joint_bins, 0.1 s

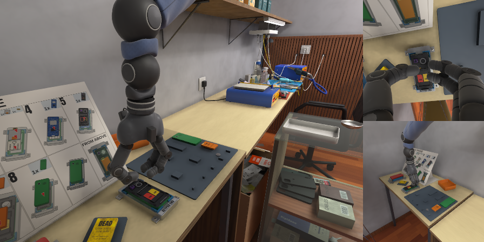R joints 98 0 -120 107 -58 -6 -75, 595 183 833, 9 6 -99, 1 -100 -6, 17, tips 0 -20 159, 15 19 160, -15 18 160. Torso joints 741. Camera 208 387 1150, 69 -62 -37, -67 -74 -2

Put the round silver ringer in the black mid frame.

128 136 125 142 132 108 133 29 128 128 128 128 128 128 128 128 128 128
